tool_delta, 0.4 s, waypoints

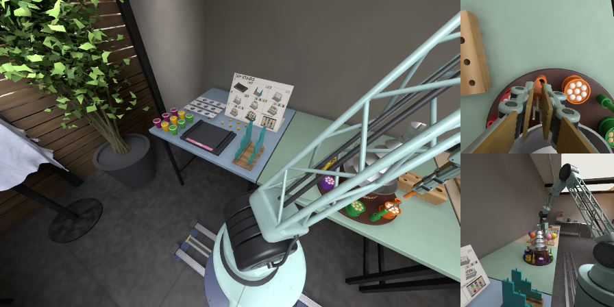R 742 529 320, 2 100 0, -81 2 -59, 11. Base. Camera 1443, 0 73 68, 100 0 0

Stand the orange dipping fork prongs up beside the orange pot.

R497508512498499494489 B500500500
